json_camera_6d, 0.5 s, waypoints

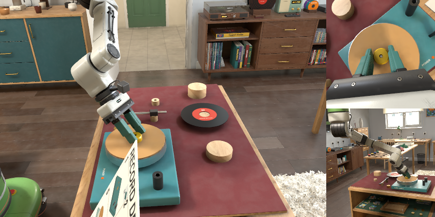R -79 75 792, 57 81 14, -45 45 -77, 36. Base. Camera 562, -3 -87 -50
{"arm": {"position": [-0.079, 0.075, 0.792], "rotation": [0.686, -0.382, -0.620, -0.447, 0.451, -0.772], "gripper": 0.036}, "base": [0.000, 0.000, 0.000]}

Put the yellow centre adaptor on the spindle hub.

{"arm": {"position": [-0.079, 0.075, 0.793], "rotation": [0.687, -0.375, -0.622, -0.447, 0.458, -0.769], "gripper": 0.049}, "base": [0.000, 0.000, 0.000]}
